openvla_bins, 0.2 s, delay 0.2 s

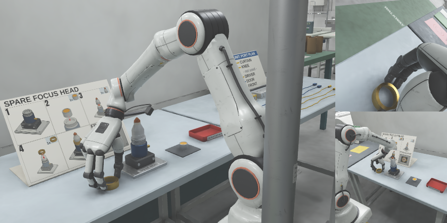R -186 214 1090, 5 95 30, -52 28 -81, 55, tips 22 27 177, 34 105 178, 9 104 178, -14 61 80, -31 59 72. Base. Camera 543, -5 -95 -30

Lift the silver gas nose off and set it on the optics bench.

126 99 119 128 128 128 144 128 127 128 128 129 128 128 129 128 128 128 132 128 127 132 128 128 128
